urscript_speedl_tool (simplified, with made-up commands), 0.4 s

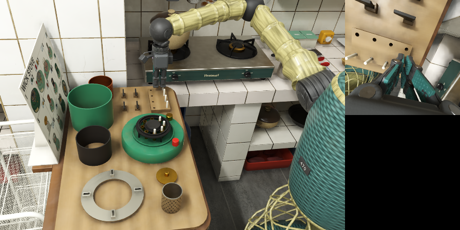R -11 735 1110, 0 100 0, -16 0 99, 6. Camera 800, 4 63 78, 100 -6 0

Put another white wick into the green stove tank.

speedl(in_tool([0.000, 0.000, -0.025, 0.00, 0.00, 0.00]), a=5)
rq_move(255)
